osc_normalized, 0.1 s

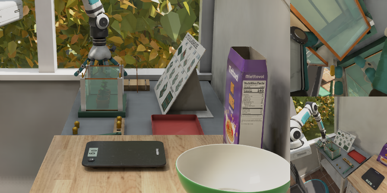R 454 326 74, 0 0 -100, 10 -100 0, 72, tips 0 -48 146, 110 -35 132, 25 34 146, -25 34 147, -109 -35 133. Base. Camera 809 -1714 594, -7 96 -28, 100 8 1

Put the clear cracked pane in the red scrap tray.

[-0.002, 0.003, 0.088, 0.000, 0.000, 0.000, 0.11, 0.000, 0.000, 0.000, 0.000, 0.000, 0.000, 0.000, 0.000, 0.000, 0.000, 0.000, 0.000, 0.005, 0.000, 0.006, 0.000, 0.000, 0.000]
